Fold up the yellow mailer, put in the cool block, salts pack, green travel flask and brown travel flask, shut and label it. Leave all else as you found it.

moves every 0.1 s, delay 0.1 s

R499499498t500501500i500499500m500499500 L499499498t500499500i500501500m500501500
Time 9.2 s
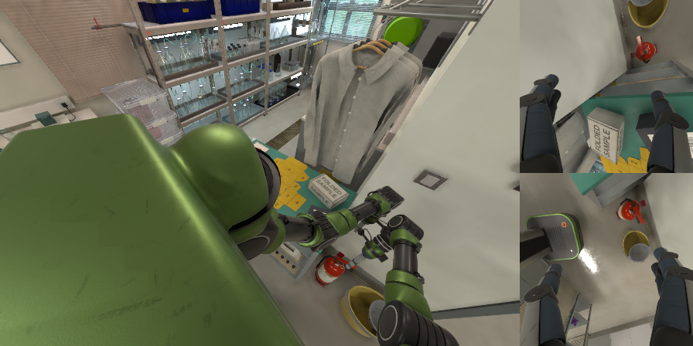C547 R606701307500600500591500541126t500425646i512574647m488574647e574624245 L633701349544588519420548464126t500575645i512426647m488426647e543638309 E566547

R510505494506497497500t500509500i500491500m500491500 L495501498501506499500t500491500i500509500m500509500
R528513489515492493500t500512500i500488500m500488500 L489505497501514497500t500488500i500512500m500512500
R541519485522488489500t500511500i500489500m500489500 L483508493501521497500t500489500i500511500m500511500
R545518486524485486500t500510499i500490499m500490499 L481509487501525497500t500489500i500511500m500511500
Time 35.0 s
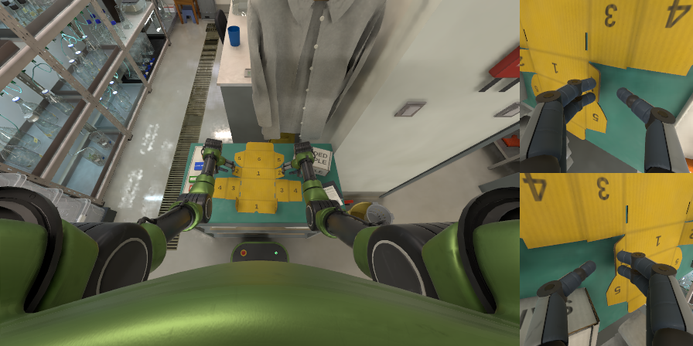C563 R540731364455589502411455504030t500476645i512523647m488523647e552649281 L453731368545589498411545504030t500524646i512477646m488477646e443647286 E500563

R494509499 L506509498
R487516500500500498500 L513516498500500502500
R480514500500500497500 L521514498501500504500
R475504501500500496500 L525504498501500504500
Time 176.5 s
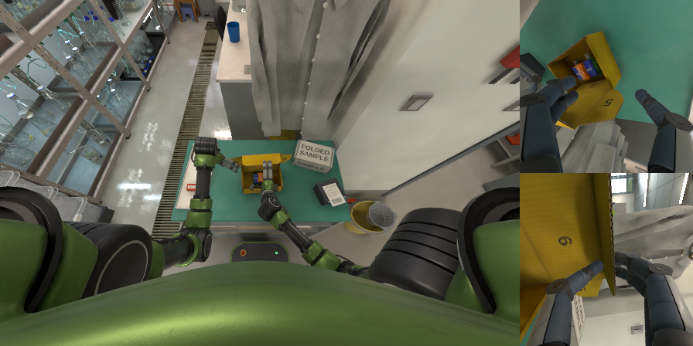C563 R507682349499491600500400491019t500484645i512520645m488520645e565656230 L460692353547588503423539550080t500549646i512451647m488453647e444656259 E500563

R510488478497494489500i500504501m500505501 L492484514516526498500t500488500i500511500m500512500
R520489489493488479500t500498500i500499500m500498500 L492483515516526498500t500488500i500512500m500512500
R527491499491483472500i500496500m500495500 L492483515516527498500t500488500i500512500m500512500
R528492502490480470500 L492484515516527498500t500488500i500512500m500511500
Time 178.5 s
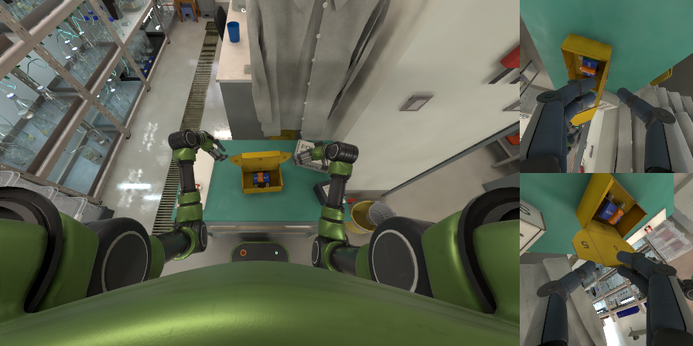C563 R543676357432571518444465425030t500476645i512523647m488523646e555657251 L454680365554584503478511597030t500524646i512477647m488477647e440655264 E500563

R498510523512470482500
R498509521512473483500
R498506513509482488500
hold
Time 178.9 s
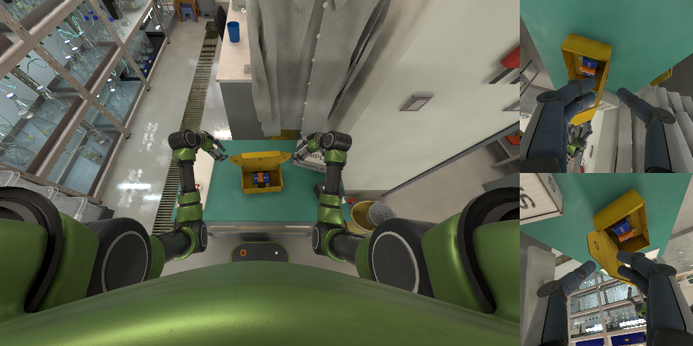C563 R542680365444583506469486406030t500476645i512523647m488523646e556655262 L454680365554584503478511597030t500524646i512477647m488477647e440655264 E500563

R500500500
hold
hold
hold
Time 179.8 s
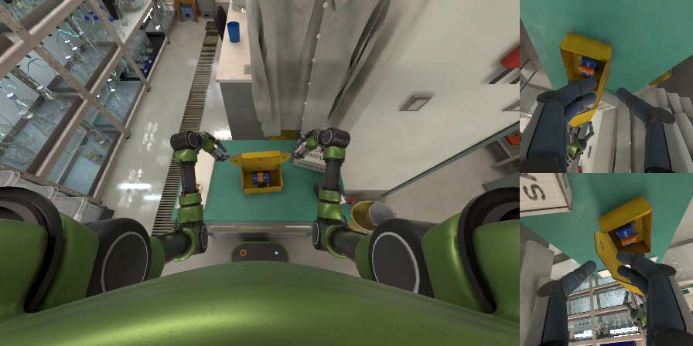C563 R543680368446584504476489404028t500478645i512522646m488522646e557654267 L456682365554584504475511596026t500521645i512479646m488479646e440655263 E500563

R485524502t500500501i500499500m500500501 L514519500t500502501i500499501m500499501
R483526499t500498501i500501501 L512517499
R484523498i500502501 L510515499
R488518499 L509512500
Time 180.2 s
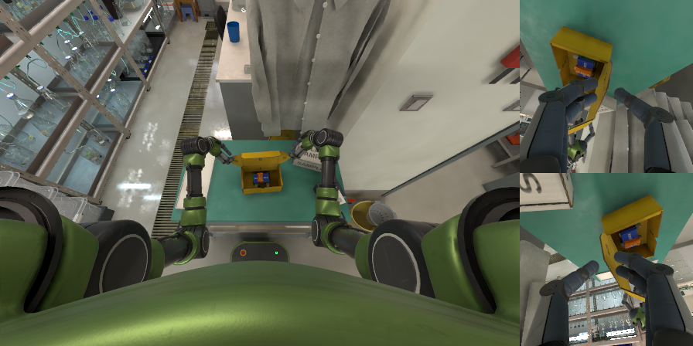C563 R538688371446584502479489403023t500480645i512520646m488521646e556654267 L461689365554584506472512595025t500521645i512479647m488479647e441656260 E500563

R492511499 L506508500
hold
hold
hold
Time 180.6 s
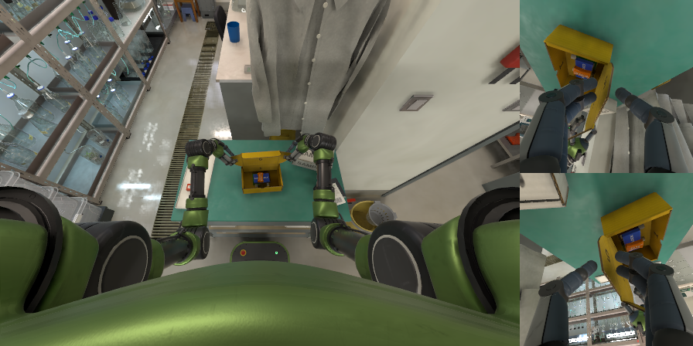C563 R535693371446584502479489403026t500478645i512521647m488521647e555654267 L463693365554584506472511595026t500522645i512479647m488479647e442656260 E500563

hold
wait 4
Rt500505500i500495500m500495500 L500500499t500495500i500506500m500506500
hold
R499500498t500505500i500494500m500495500 Lt500495500i500506499m500506499
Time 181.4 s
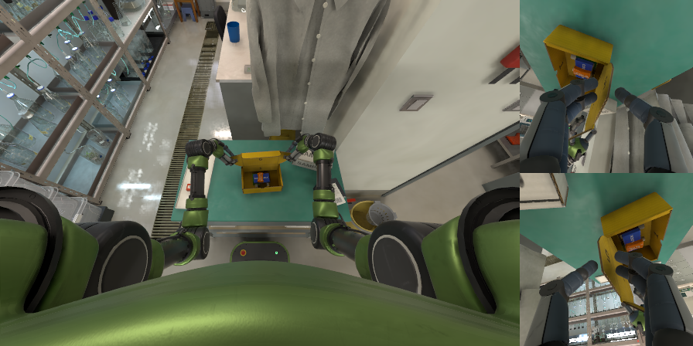C563 R535693371446584502479489403022t500480645i512519647m488519647e555654266 L463693365554584506472511595021t500520645i512481647m488481647e442656260 E500563

Rt500505500i500494500m500495500 Lt500495500i500506499m500506499
Rt500505500i500494500m500495500 Lt500495500i500506500m500506500
R500499499t500505500i500494500m500495500 Lt500495500
Rt500505500i500494500m500495500 Lt500495500i500505500m500505500
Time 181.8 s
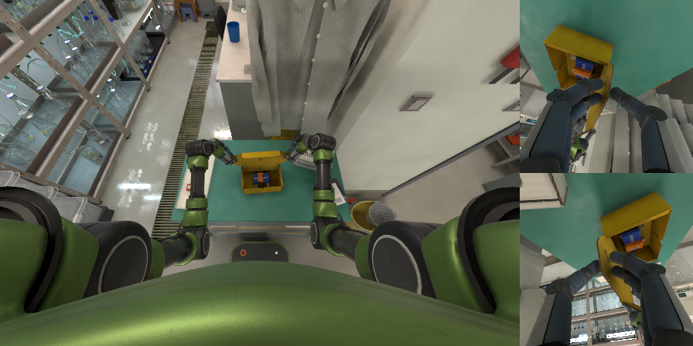C563 R535693371446584502479489403009t500486645i512512647m488513647e555654266 L463693365554584506472511595009t500513645i512488647m488488647e442656260 E500563

Rt500505500i500494500m500495500 Lt500495500i500506500m500503500
Rt500501500i500494500m500497500 Lt500495500i500506500m500500499
Rt500507496i500495497m500493497 Lt500497499i500502499m500504499
Rt500514492i500491494m500487494 Lt500490495i500507496m500511496
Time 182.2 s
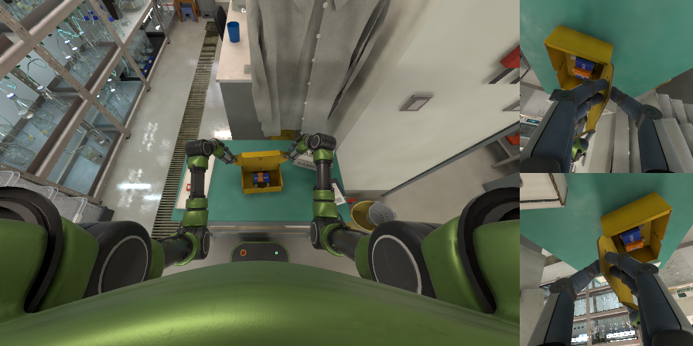C563 R535693371446584502479489403002t500489646i512505647m488511648e555654266 L463693365554584506472511595001t500509646i512494647m488489647e442656260 E500563

Rt500520489i500487492m500483491 Lt500483490i500512493m500517493
Rt500518490 Lt500481489i500514492m500518491
L500500499i500514493m500518492
R500499499t500517491
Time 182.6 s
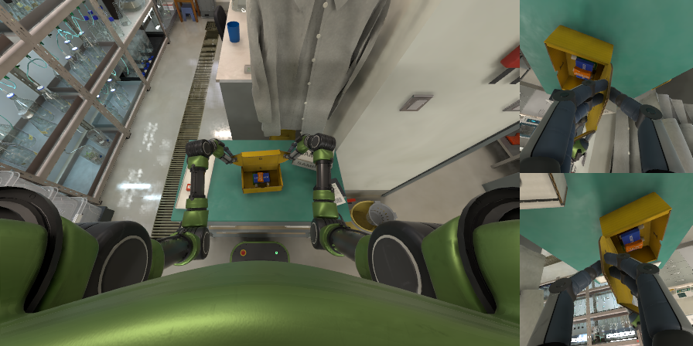C563 R535693371446584502479489403000t500492644i512504645m488509646e555654266 L463693365554584506472511595000t500507644i512495646m488491646e442656259 E500563

hold
R500500498500503500500 L500500497500497500500
R500500495499508501500 L501500494499491500500
R499500489497516501500 L502500489498483499500
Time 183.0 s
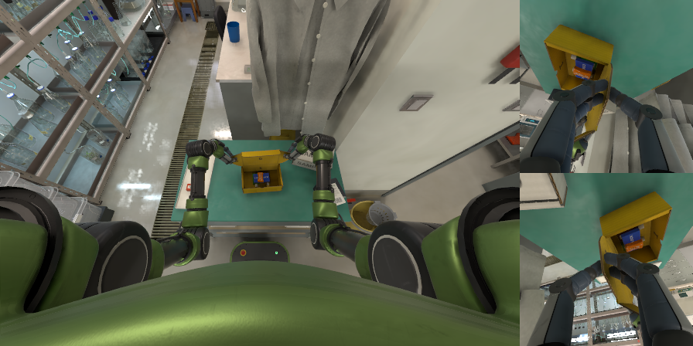C563 R535693370446584503477489403000t500492644i512504645m488509646e555654266 L463693365554584507470511595000t500507644i512495646m488491646e442656259 E500563

R498500484496524502500 L504501484496473498500
R495501480495531503500 L508502481495465496500
R492501479495535504500 L512502480495461495500
R489501480495537505500 L515502482496459494500
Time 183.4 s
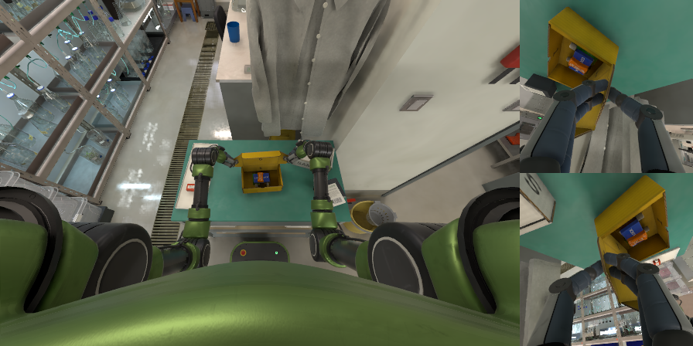C563 R534694366446583515450483415000t500492644i512504645m488509646e554656258 L465693360552583521441517579000t500507644i512495645m488491647e443657251 E500563

R486501482496537506500 L517502485496459494500
R484501486496538506500 L518501488497458494500
R483500489497539506500 L519501491498458494500
R482500491498540506500 L519501495500458494500
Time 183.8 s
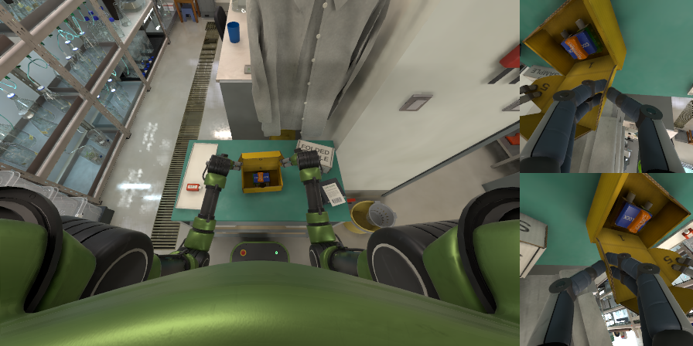C563 R530694361452581535419475447000t500493643i512505645m488508646e553657248 L470694356542581541412525540000t500507644i512494646m488491646e443657243 E500563

R482500493499540506500 L519501497500459494500
R486505490507532506500 L516505493508468495500
R493512482521518506500 L510513483521482498500t500483492m500518491
R500521474534505504500 L504522474533495502500
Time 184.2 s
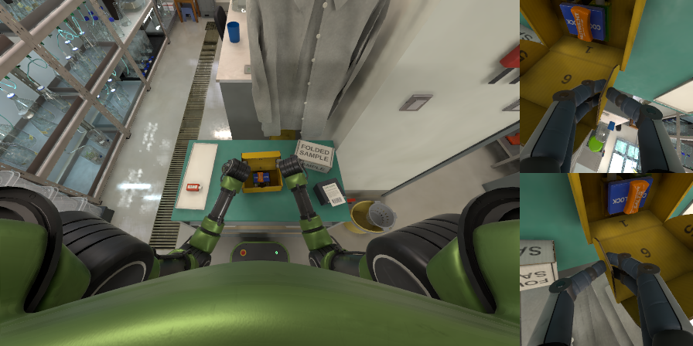C563 R525695358467576557406470486000t500493643i512506645m488509646e553657244 L476694354524575561405530499000t500507644i512494646m488491647e443657244 E500563

R503526470540497502500t500515493i500485493m500484492 L501527469540503504500
R503528472540494501500 L501529472539506505500
R501529478536494501500 L501529479535506505500
R499529484532495501500 L501529485531505504500
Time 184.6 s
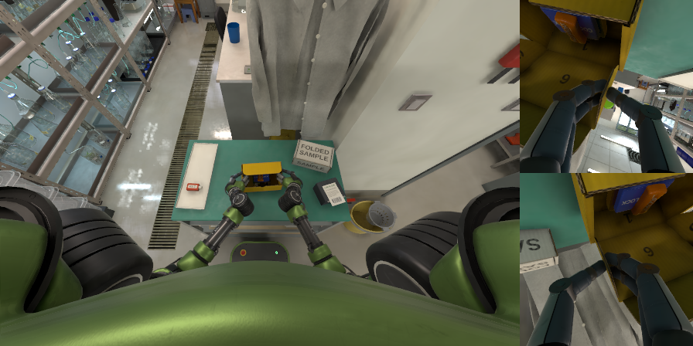C563 R526702351466541584406478473000t500493643i512505645m488509646e562655225 L476702347521542588403522513000t500507644i512494646m488491647e432655230 E500563

R500530488529496501500 L501530488530504504500
R499527490527497501500 L501527490527503503500
R499517492518497501500 L501517492519502502500
R499508495509498500500 L501508496
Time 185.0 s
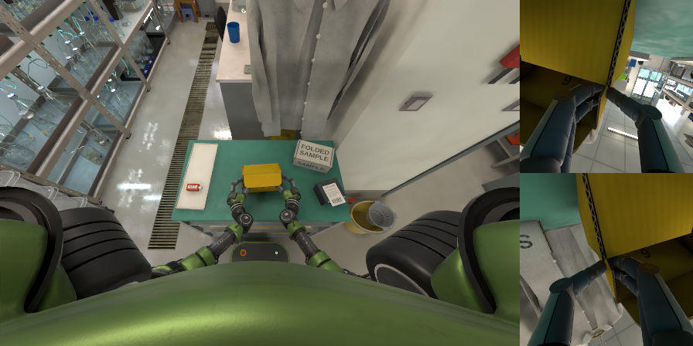C563 R526711346462510592408489463000t500493643i512506646m488509646e563655224 L476711343524510597403511523000t500506644i512493646m488491647e431656231 E500563

hold
R499500499
hold
Lt500489495i500512495m500513494
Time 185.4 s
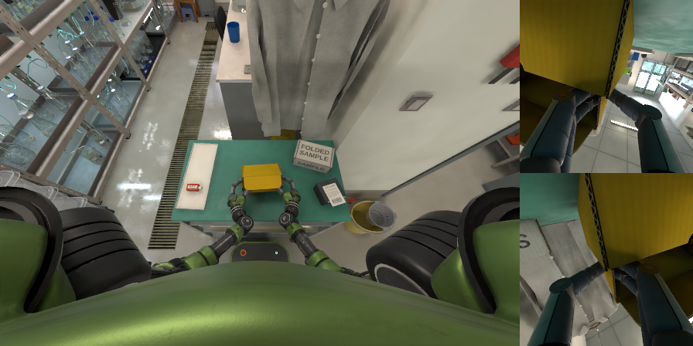C563 R526712346461506592408490461000t500493643i512506646m488508646e562655226 L476712342524506597403510524000t500506644i512493646m488491647e432656233 E500563

Lt500497499i500503499m500504499
L500498499t500501500i500499500m500499500
Lt500502500i500498500m500498500
L500497498t500503500i500497500m500497500
L501496491t500504500i500495500m500496500
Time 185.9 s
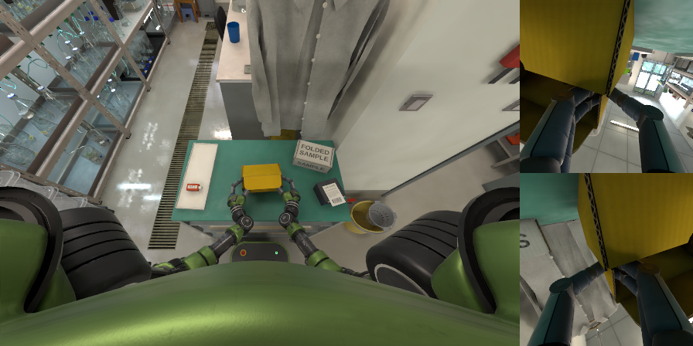C563 R526712346461506592408490462000t500493643i512506646m488508646e562655226 L476712342524506597403510524002t500509645i512491647m488489647e432656233 E500563

L501494481t500514500i500487500m500488500
L500493465498499501500t500525500i500479500m500481500
Rt500514494i500484492m500483492 L499492453494497502500t500527500i500475500m500475499
L498491449486493503500t500527501i500472500m500473500
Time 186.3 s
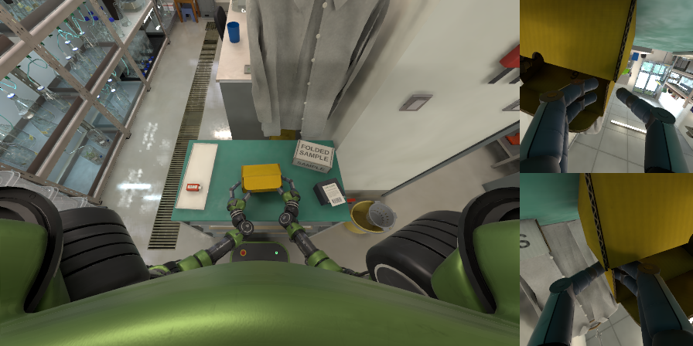C563 R526712346461506592408490461000t500493643i512506646m488508646e562655226 L476710334523507597403509523035t500528645i512476647m488475647e428655231 E500563

L499489452478490504500t500522500i500475499m500475499
L501482460472490504500t500514500i500483499
L504475471469492503500
L506470495467495500500m500497500
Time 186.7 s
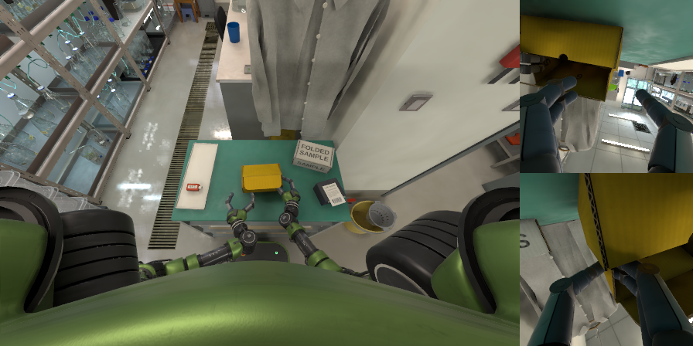C563 R526712346461506592408490462000t500493644i512506646m488508646e562655226 L476705318512534593401509509087t500553645i512449646m488449647e415652232 E500563

L507468518467498498500i500499500
L508468536468501495500
L507472543470505493500
L507478546472509490500
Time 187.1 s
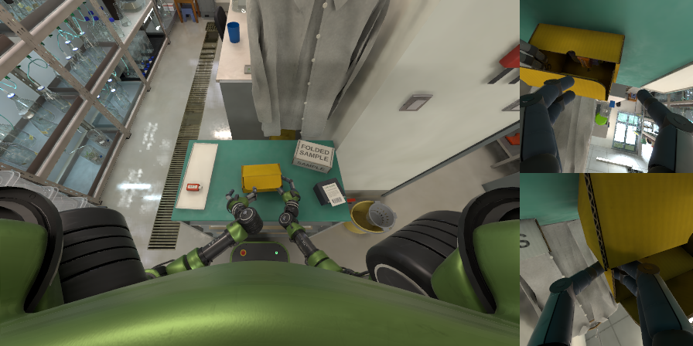C563 R526712346461506592408490462000t500493644i512506646m488508646e562655226 L479696324512568572401515502090t500554645i512447646m488447647e421653228 E500563

L507483548474513487500
L508490549477516485500
L509497549481519483500
L510504548486521482500
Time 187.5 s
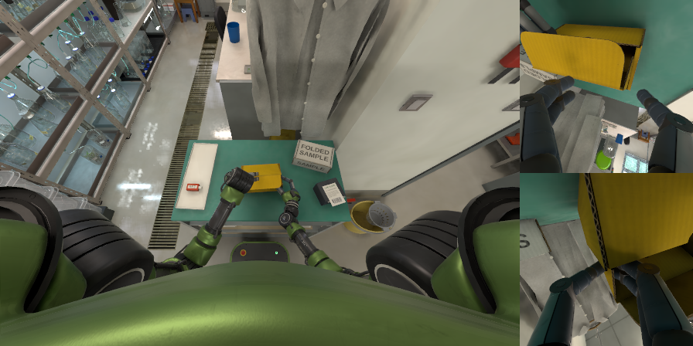C563 R526712346461506592408490462000t500493644i512506646m488508646e562655226 L482691340534583544406532511090t500554645i512447646m488447647e438657237 E500563

L511510546490523481500
L513516543496525481500
L515521539500525481500
L518526530505524482500
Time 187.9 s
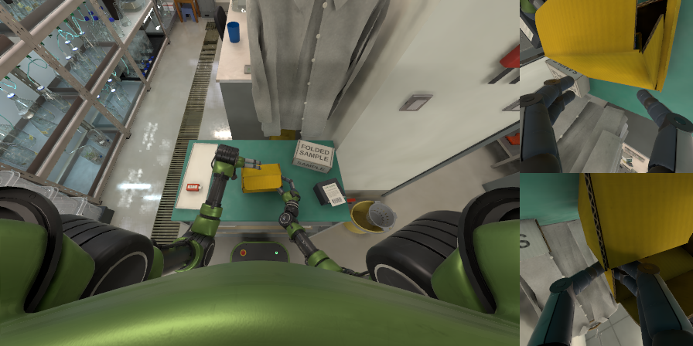C563 R526712346461506592408490462000t500493644i512506646m488508646e562655226 L487695356562576520423555531090t500554645i512447646m488447647e446657255 E500563

L520529521508521483500
L518528510509517486500
L515524504508513490500
L509515500506508494500
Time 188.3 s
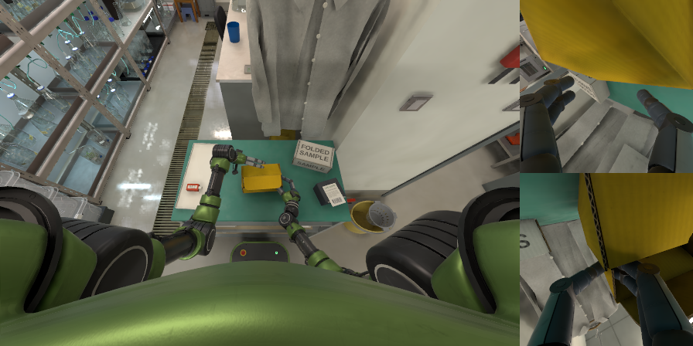C563 R526712345461506592408490462000t500493644i512506646m488508646e562655225 L494704364579560507446565553090t500554645i512447646m488447647e446655264 E500563

L505507498
hold
hold
Rt500514494m500483491
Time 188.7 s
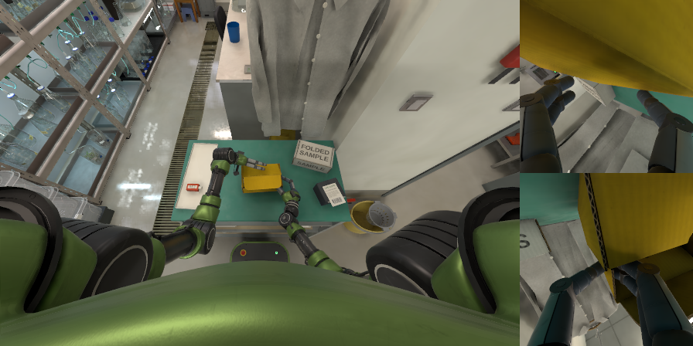C563 R526712345461506592408490461000t500493644i512506646m488508646e562655225 L496707364582557506451565558090t500554645i512447646m488447647e446655265 E500563

hold
Rt500513494m500484491
Rt500506497i500492496m500492496
R500499499t500499500i500501500m500501500
R500498499t500498500i500502500m500502500
Rt500497500i500503500m500503500
R500497495t500496500i500503500m500503500
R500495487t500490501i500510500m500508500
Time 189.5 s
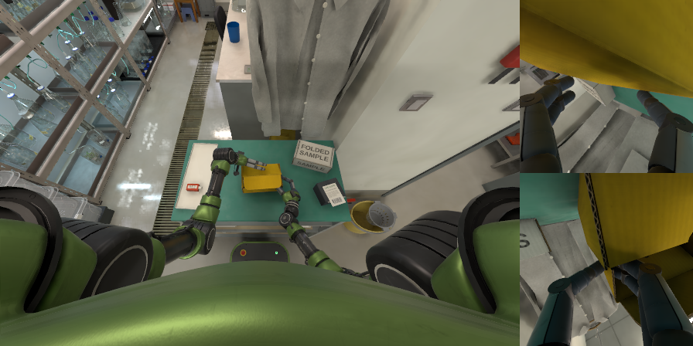C563 R526712345461506592408490461002t500490644i512508646m488511647e562655225 L496707363582557506451565558090t500554645i512447646m488447647e446655265 E500563

R502493473t500490501i500510500m500508500
R505493460t500493501
R503492450
R497489446500500500500i500502500
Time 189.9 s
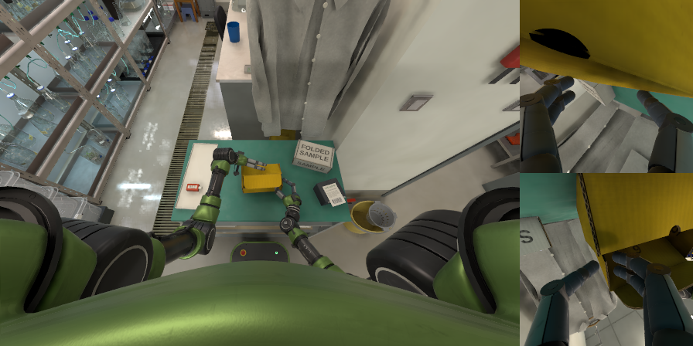C563 R527710337461506592408490461021t500480645i512518646m488518646e567653219 L496707363582557506451565558090t500554645i512447646m488447647e446655265 E500563

R486484451498501499500m500501500
R474480460495502497500
R462478473492502496500t500499500
R452476485491502496500 Li500499501
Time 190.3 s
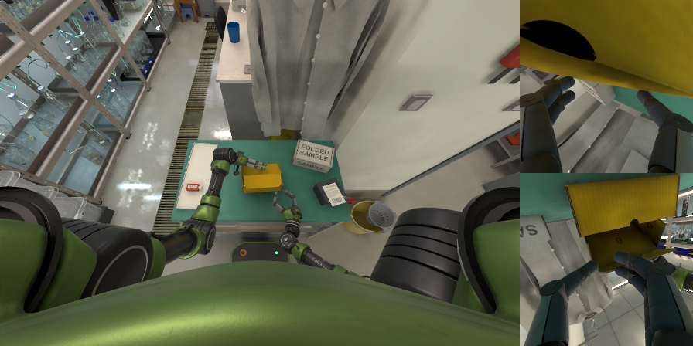C563 R523705321462509592408491463023t500480645i512519646m488520647e584649221 L496707364582557506451565558090t500554645i512448646m488447647e446655266 E500563

R448476499491502496500
R448477512491502496500
R453480520491502496500
R461483524493501497500
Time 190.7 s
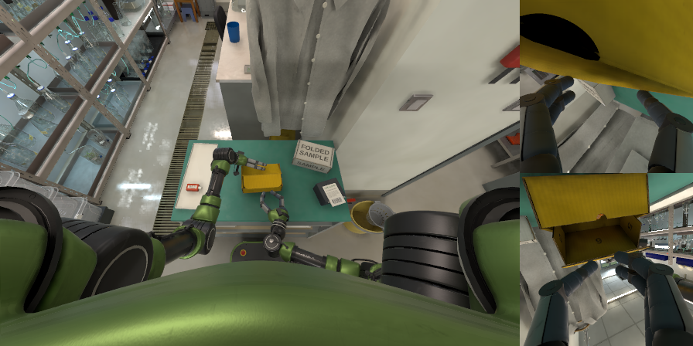C563 R506697318466522591406491467024t500479645i512520646m488520647e583652231 L496707363582557506451565558090t500554645i512447647m488447647e446655265 E500563

R472487520495501498500
R486493512
Li500500499
hold
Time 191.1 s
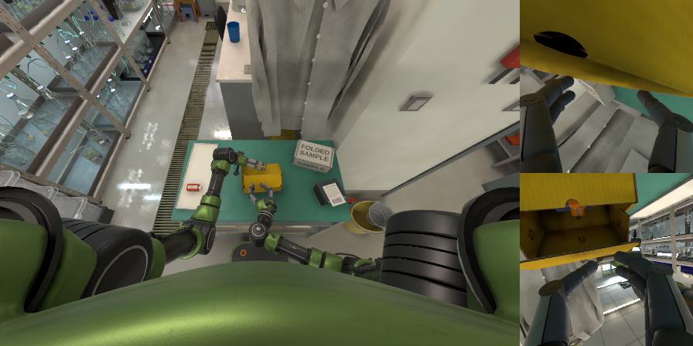C563 R495693326468529590405492469024t500479645i512520646m488520647e572655234 L496707363582557506451565558090t500554645i512447647m488447647e446655265 E500563

R500499499500500500500
hold
hold
R499512501 L499501499
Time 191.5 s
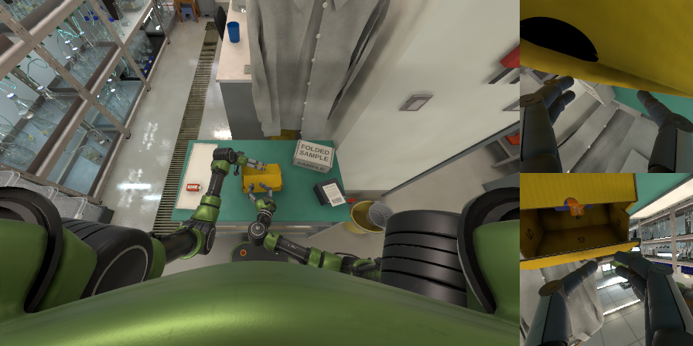C563 R495693326468530590405492469024t500479645i512520646m488520647e572655235 L496707363582557506451565558090t500554645i512447646m488447647e446655265 E500563

R499523503
R498527506 L499501498
R499522508 Li500501500
R499517510
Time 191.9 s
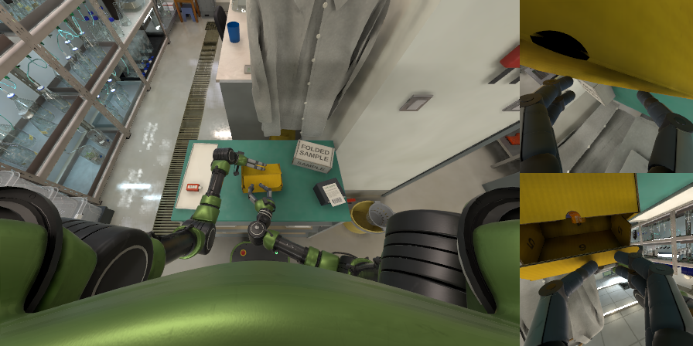C563 R494699327468529590405492469024t500479645i512519646m488520647e570656235 L496707363582557506451565558090t500554645i512446646m488447647e446655265 E500563

R499514511t500500501 L500500499i500502501
R499511511
R499508509 L500502500i500501501
R500508506 L500505500i500501500
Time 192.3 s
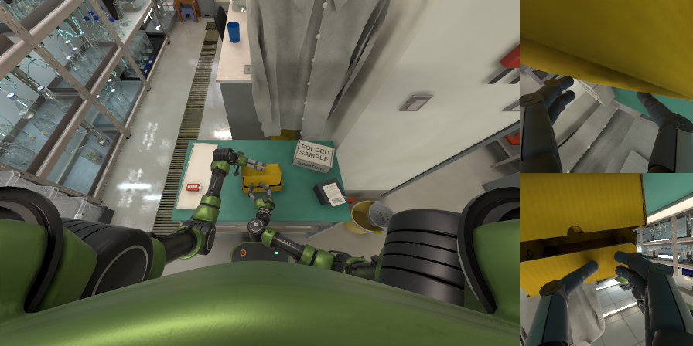C563 R494704332468529590405492469023t500480645i512519646m488520647e566656237 L496708363582557506451565558090t500554645i512447647m488447647e446655265 E500563

R500510502 L500508499
R500512500t500498500 L500509499
R500512499t500497501 L500509499i500503500
R500512497 L500509499i500504500
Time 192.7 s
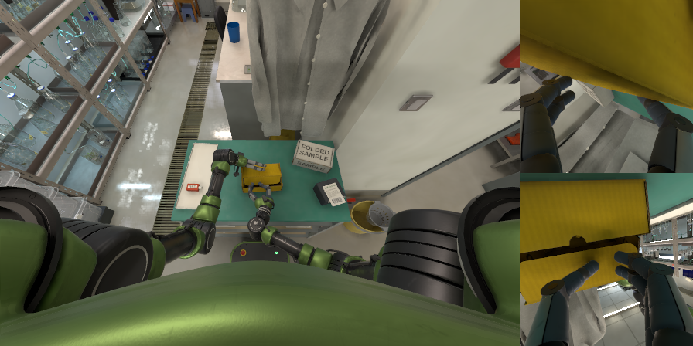C563 R494708333468529590405492469022t500481645i512519646m488520647e564656237 L496710364582557506451565558091t500554645i512445646m488447647e446655266 E500563

R500511497t500496501 L500508499i500505500
R500508497 L501506499
Lt500501500i500506501
Li500506501
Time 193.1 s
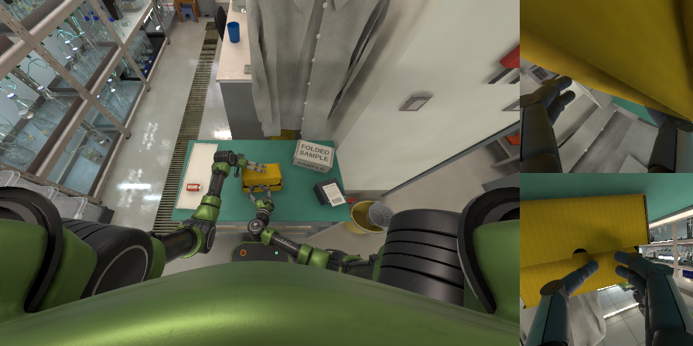C563 R494712332468529590405492469023t500480645i512519646m488520647e563657238 L496712364582557506451565558091t500554645i512444646m488447647e446655266 E500563

Rt500497501 Li500507501
hold
Rt500498500 Li500508501
R500499499t500503499i500498499m500497499 L500502499
R501498497t500507498i500495499m500494499 L500505499i500509501
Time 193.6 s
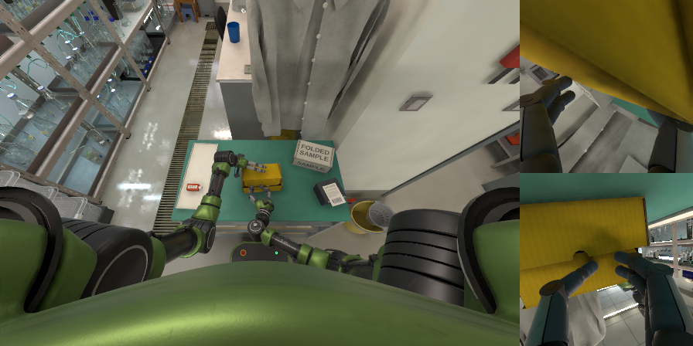C563 R494712332468530590405492469023t500479645i512519646m488520647e563657238 L496713364582557505451565558091t500554645i512445646m488447647e446655266 E500563

R504495488t500511496i500492497m500491497 L500507499
R510491481t500511496i500492497m500492497 L500508499
R526488485t500495502i500503501m500503501 L500509499i500511501
R543486494 L500508500
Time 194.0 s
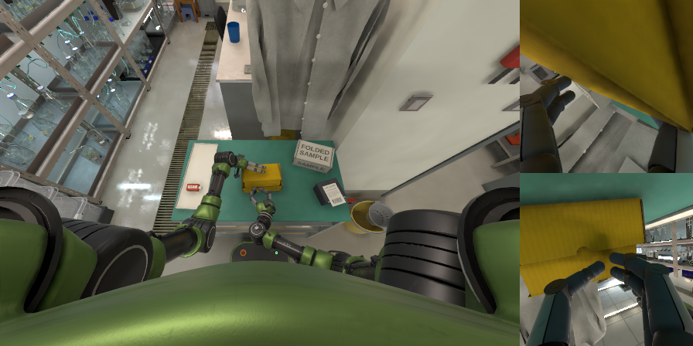C563 R497710328468530590405492469004t500490641i512512643m488511644e566656237 L496715363582557505451565558092t500554645i512443646m488447647e446655266 E500563

R556484503500500501500i500506503 L499494505i500513502
R561484507499501503500 L499477510i500515502
R560485511497502508500 L500460508i500514501
R557487513495502513500 L502453499500499502500i500499500
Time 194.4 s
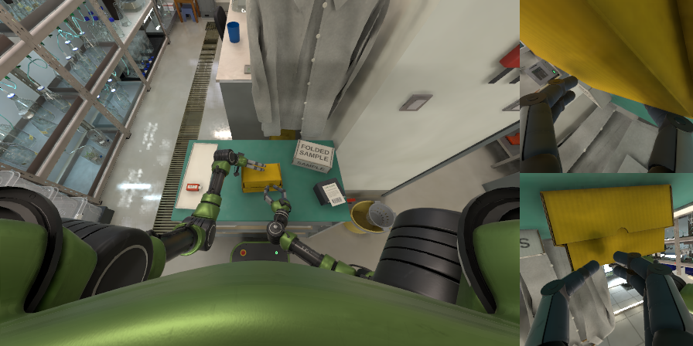C563 R516705329467530590405489469020t500481645i512518647m488517646e577652225 L495711366582557505451565558087t500554645i512454648m488447647e446654268 E500563

R546489513495502514500 L506462486496494507500i500493499
R536492513496502512500 L509475477493488512500i500492499
R529494513496502510500 L511487473491483515500i500495499
R528497515496502509500 L511494472490482516500i500497500
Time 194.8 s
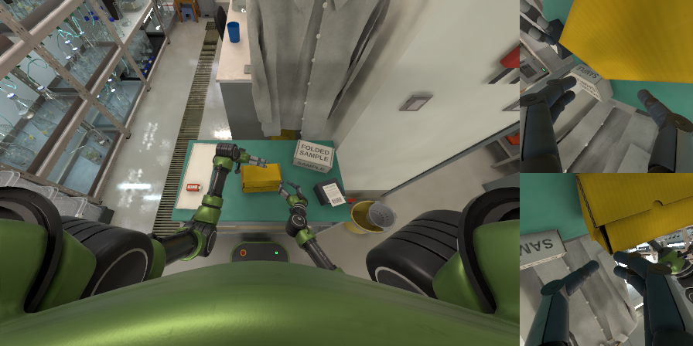C563 R532702334464531588408472472020t500481645i512519647m488517646e572648209 L498699361575565510439562550089t500554645i512449647m488447647e447655264 E500563

R531498522495502511500 L510497474490482516500
R536499529494503513500 L509498475491483515500i500499500
R540498533494503515500 L509499476491484515500
R542498533494503516500 L509500476491485515500
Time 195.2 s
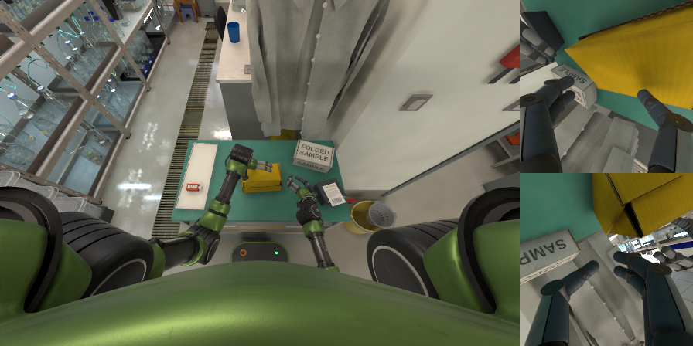C563 R543701342462531587412458477020t500481645i512519647m488517646e558650207 L501698352558580516419553527090t500554645i512447647m488447647e449656260 E500563

R545498528494503516500 L510499475491485515500
R550499518493502517500 L511499475491484515500
R553499502492502518500 L509504478492486513500
R551498482492502519500 L506515485
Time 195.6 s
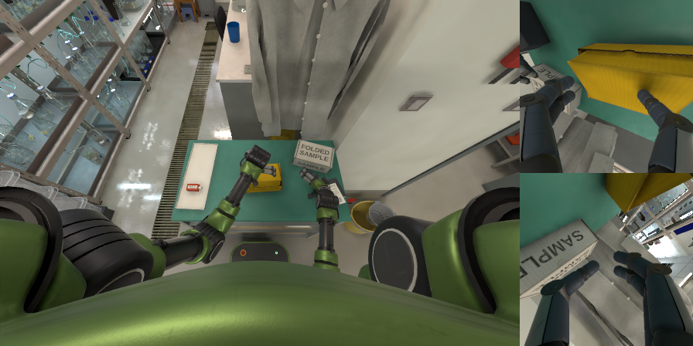C563 R561701351459530586422439485020t500481645i512519647m488517646e547654218 L504698344538591517408538505090t500554645i512447647m488447647e453655261 E500563

R545498466492502518500 L502522492497497503500
R538498455493502518500 L499525496
R535498451493502518500 L499522497t500499500
R534499450493503518500 L499517498
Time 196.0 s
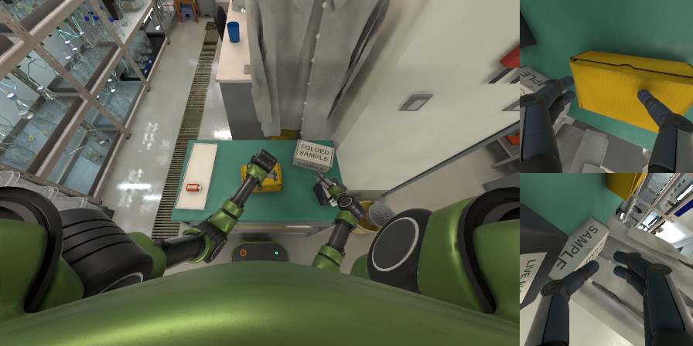C563 R577701340455528585438422493020t500481645i512519647m488517646e539654225 L504705341532593515406533499090t500554645i512447647m488447647e454655262 E500563

R534499450492503518500 L499512499
R534500450492502519500 L500508500
R535501449492502519500 L500505500
R536503449492502519500 Lt500502501
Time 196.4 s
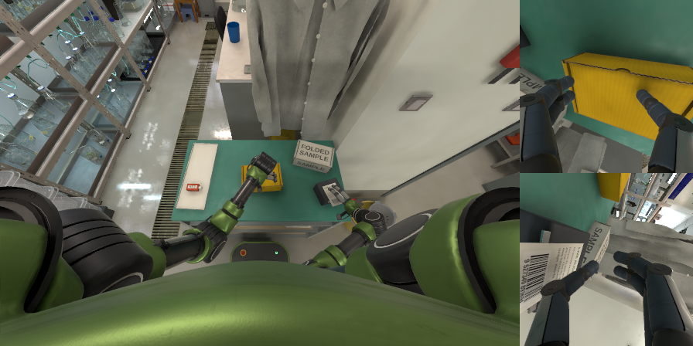C563 R589701322451525584458409503020t500481645i512519647m488517646e535655232 L504709341532593515406533499089t500553645i512447647m488447647e455655262 E500563

R533511453491502518500
R529523460491502518500
R521533471492502516500 L500504499500500498500
R511538486494501513500 Lt500502500
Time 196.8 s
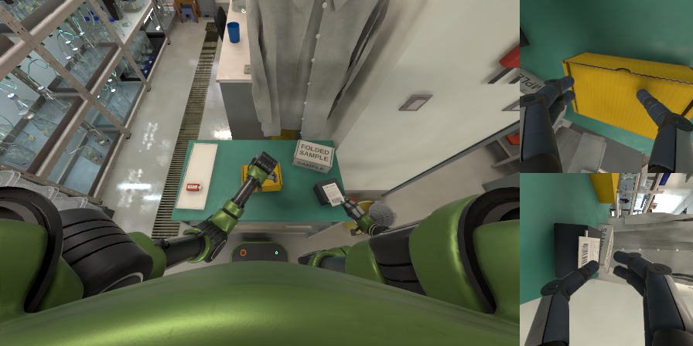C563 R601706306449521583479403512020t500481645i512519647m488517646e543657241 L504709342531594515405532499089t500553646i512447647m488447647e455655262 E500563

R503532496495501508500
R499519500 Lt500502500
R499507500 Lt500502500
hold
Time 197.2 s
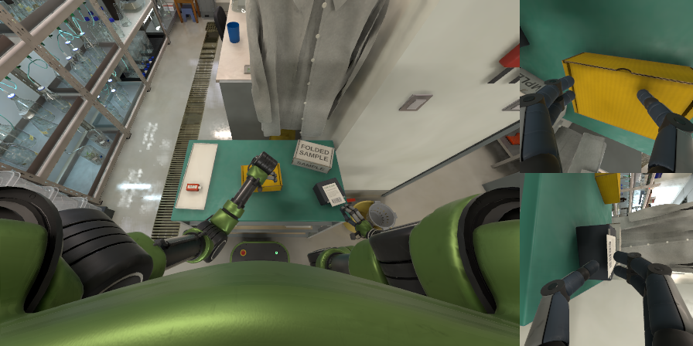C563 R602716304448520583489402517020t500481645i512519647m488517646e550657243 L504709341531594515405532498090t500554646i512447647m488447647e454655262 E500563

R499500500
hold
R498500503 L501499499t500503500
R495500508 L505489500
R492499513 L500482505498500497500
